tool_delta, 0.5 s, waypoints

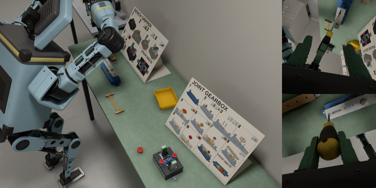R -231 934 1318, 1 100 2, 34 1 -94, 32. L -289 896 1491, 11 67 -73, 90 24 36, 58. Base. Camera 1184, 0 74 68, 100 0 0

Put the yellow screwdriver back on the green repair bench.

R479481489530511426468 L499498500500500501500 B500501499
